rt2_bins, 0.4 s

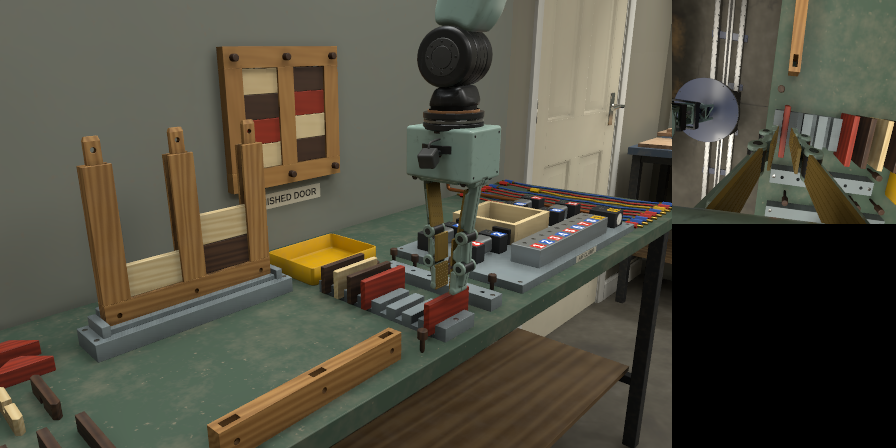R 583 100 77, 0 0 -100, 100 0 0, 23. Base. Camera 87 803 412, 71 -65 -28, -69 -73 -3

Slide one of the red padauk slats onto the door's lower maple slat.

0 128 128 114 128 128 128 222 128 128 128
